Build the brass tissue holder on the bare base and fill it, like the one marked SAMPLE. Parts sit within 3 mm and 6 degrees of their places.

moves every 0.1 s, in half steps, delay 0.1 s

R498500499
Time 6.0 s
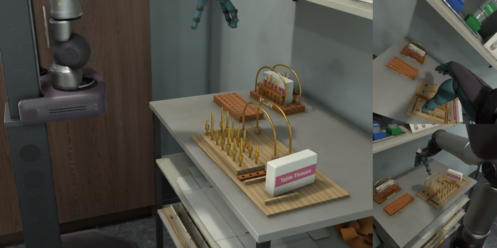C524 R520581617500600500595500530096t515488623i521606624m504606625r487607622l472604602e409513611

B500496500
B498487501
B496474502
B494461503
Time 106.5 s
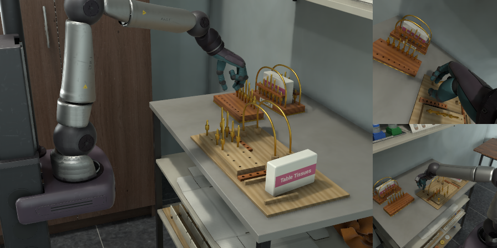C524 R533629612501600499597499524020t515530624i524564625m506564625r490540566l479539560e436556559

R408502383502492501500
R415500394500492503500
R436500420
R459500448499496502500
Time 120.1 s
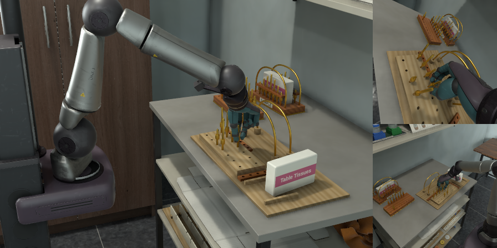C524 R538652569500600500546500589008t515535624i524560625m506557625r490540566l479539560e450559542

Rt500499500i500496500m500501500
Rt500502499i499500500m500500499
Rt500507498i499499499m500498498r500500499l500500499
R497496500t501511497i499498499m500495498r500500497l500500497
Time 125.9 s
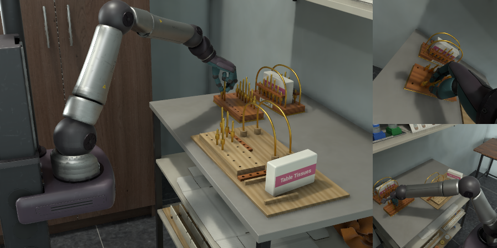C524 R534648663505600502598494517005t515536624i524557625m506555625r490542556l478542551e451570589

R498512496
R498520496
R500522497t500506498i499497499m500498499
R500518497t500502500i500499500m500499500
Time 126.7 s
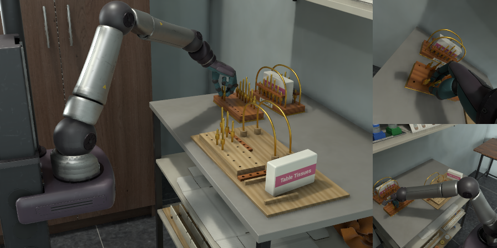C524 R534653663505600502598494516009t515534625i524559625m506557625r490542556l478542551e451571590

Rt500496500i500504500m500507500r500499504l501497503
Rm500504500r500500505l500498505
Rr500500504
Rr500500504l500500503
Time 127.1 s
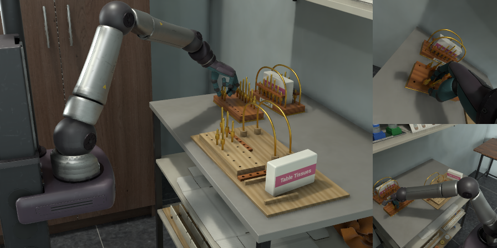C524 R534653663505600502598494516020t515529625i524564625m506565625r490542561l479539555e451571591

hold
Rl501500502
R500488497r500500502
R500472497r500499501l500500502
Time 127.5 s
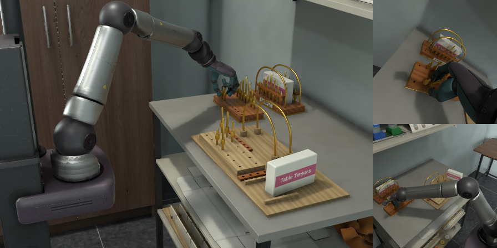C524 R534653663505600502598494517020t515529625i524564625m506565625r490542564l479539558e451571591

R499440494r500499501
R497406488501498498500r500499501l500500501
R497386468500490500500
R495384438500482500500
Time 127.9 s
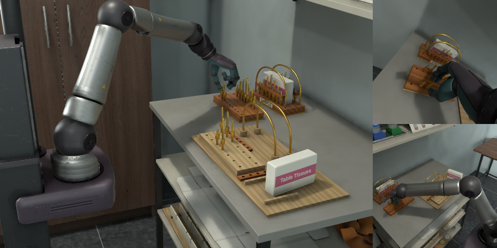C524 R534644663506600503598494517020t515529625i524564625m506565625r490541565l479539559e451570588

R494408404499472502500
R493440375499464502500
R493468360498458503500
R491486351496454502500
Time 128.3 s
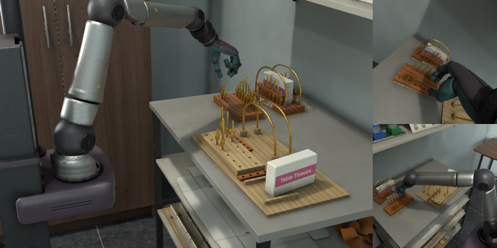C524 R534630648505600503595495531020t515529625i524564625m506565625r490540566l479539560e447562574

R493494350496454502500
R491498349497454500500
R491500349499454502500
R491500349499452502500
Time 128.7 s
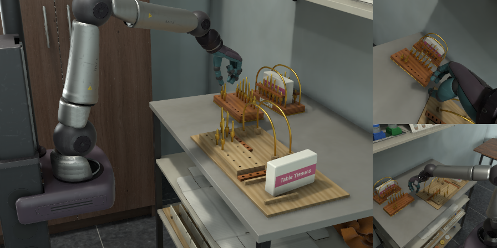C524 R532629625503600502584497553020t515529625i524564625m506565625r490540566l479539560e441557558

R493500350496452502500
R493498350496452502500
R493498355497454500500
R494498368499458502500
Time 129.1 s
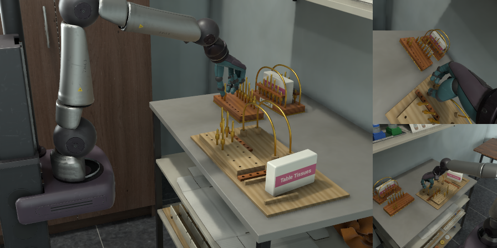C524 R531630602501600501569499573020t515529625i524564625m506565625r490540566l479539560e435556550

R494498397499466502500
R496498434
R497500465
R498500483500496500500
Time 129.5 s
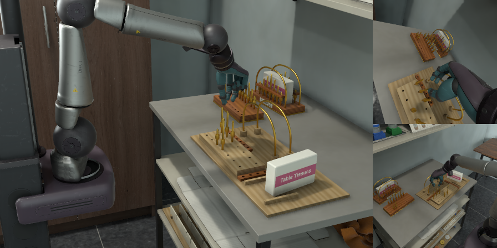C524 R531629586500600500555499583020t515529625i524564625m506565625r490540566l479539560e434555548

R498500493500498500500
hold
hold
hold
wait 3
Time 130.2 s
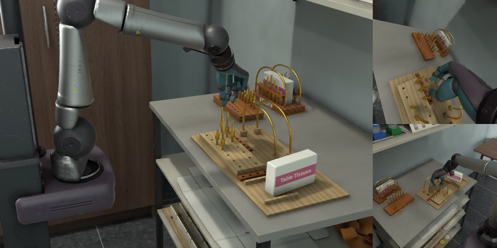C524 R531629585500600500554500584020t515529625i524564625m506565625r490540566l479539560e434556548

hold
R499518502
R499540502
R499578502
R498604499
R498606499
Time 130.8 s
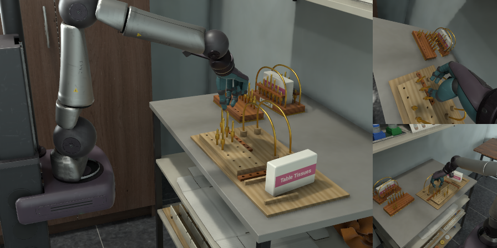C524 R531634586500600500554500584020t515529625i524564625m506565625r490540566l479539560e436556548

R498590499t500506500i500495500m500495500
R498560499
R498536499t500506500i500495500m500495500
Rt500505500i500495500m500495500
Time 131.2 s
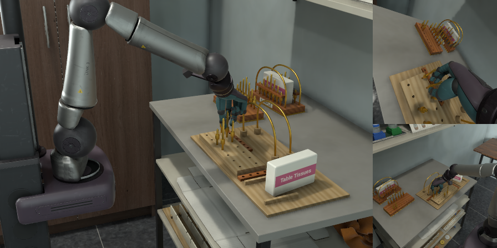C524 R531649586500600500554500584013t515533625i524561625m506561625r490540566l479539560e442557548

Rt500505500i500495500m500495500
Rt500500499i499495500m500499500
Ri499494500
Rt500506498i499498499m500497498
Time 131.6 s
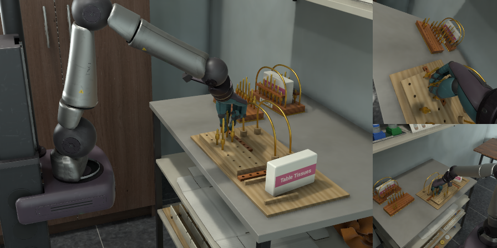C524 R531652586500600500554500584006t515536625i524556626m506558626r490540566l479539560e443557548

Rt501512497i499498498m500495498r500500498l500500498
R500496497t501513497r500500497l501500497
R500480497t501510497m500495498
R498458499t500509498i499496499m499494498r500500497l501501497
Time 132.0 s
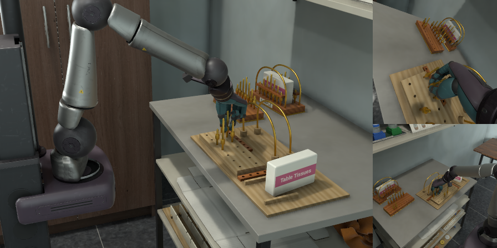C524 R531652586500600500554500584004t515537624i524556625m507558626r490540564l479539558e443557548

R499422507500502500500r500500497
R498394522500506500500l500500498
R501392554500518500500r500500497l500500498
R504412586500530500500
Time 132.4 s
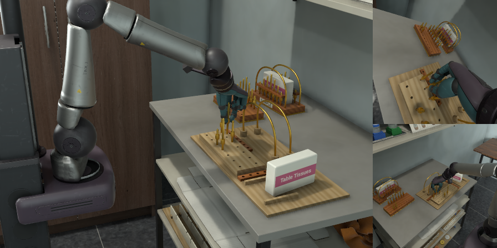C524 R531643587500600500555500584004t515538625i524556625m506558626r490540561l479540555e439556548

R506450619500540500500
R510482637500546500500r499501498l500501498
R510504647500548500500
R509514651501550498500
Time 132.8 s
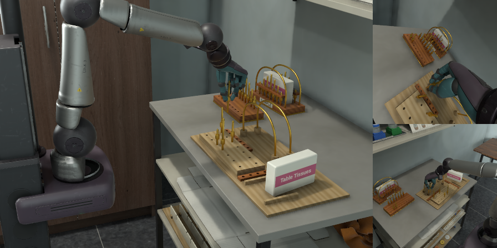C524 R532632602500600499569501572004t515538625i524556625m506558626r490541558l479540553e436556550

R509518651501550498500t500510497m500493497r500501499l500501499
R509518651501550498500t500511496i499495498
R510518650501550498500t500512496m500492496r500501499
R510518647501550498500r500501499
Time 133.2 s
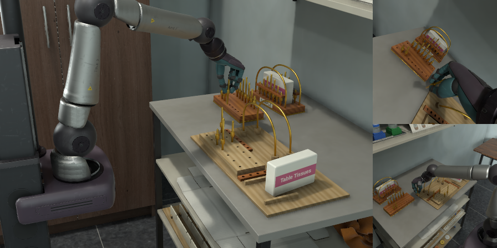C524 R534635626499600499585501552004t515538625i524555625m506558626r490542557l478541551e443558559

R509520644502550497500
R508524633501546496500
R506538606500538497500
R503552574501526498500
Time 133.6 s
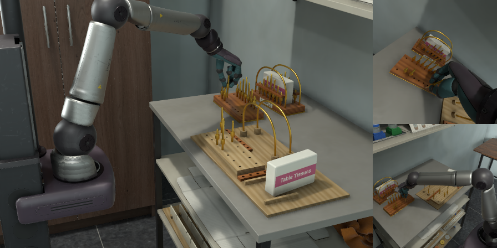C524 R535638649500600499596501528003t515538625i524555625m506558626r490542556l478542551e450564577

R502548540501516498500
R499534517
R499514504
hold
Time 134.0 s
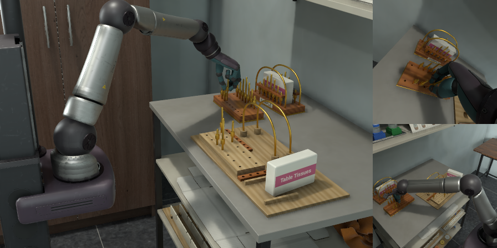C524 R536646658500600499599500516003t515538625i524555625m506558626r490542556l478542551e452569587

hold
hold
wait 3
Rt499512496
hold
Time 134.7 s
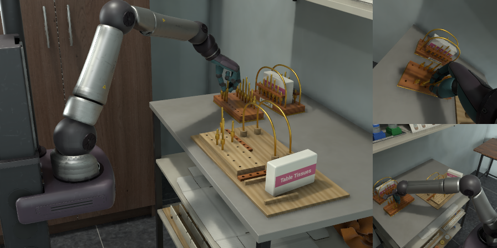C524 R536647659501600499599500516003t515538625i524555625m506558626r490542556l478542551e452570588

hold
R498498496
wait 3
R500500500501500498500
R500502500501500496500
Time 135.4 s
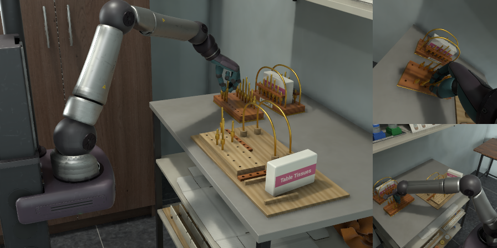C524 R536646658501600499599499516003t515538625i524555625m506558626r490542556l478542551e452570587

R500504500
R500504497
R500504497
R500504497
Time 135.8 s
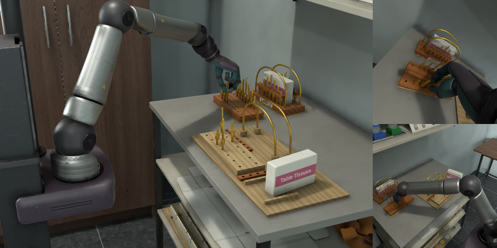C524 R536647659502600500599498516003t515538625i524555625m506558626r490542556l478542551e452570588

R500504497
R500504497
hold
hold
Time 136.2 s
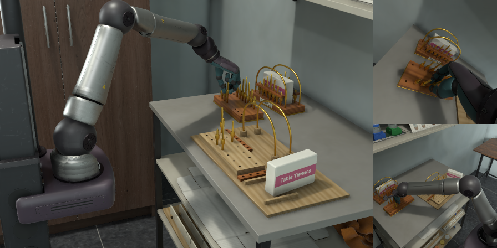C524 R536648659502600500599498516003t515538625i524555625m506558626r490542556l478542551e452570588

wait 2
R498506496
R497512498
R497520498501500498500
R498522499t499508497i500497499m500494497
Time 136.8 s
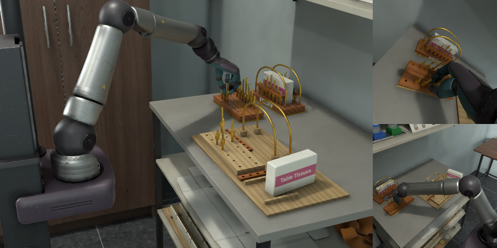C524 R536649659502600500599498516003t515538625i524555625m506558626r490542556l478542551e452570588

R498518499t500503499i500499500m500498499
Rt500499500i500501500m500501500
R500504497t500497500i500503500m500503500
Rt500495500i500505500m500505500
